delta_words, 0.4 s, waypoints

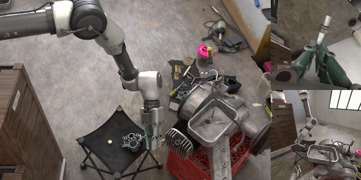R 60 1034 571, 4 69 -72, 81 -45 -38, 10. Camera 1564, -1 77 63, 100 1 0

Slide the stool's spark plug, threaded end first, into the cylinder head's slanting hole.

R right 38 down 9 tipnear 5 ccw 5 tipright 2 close 10
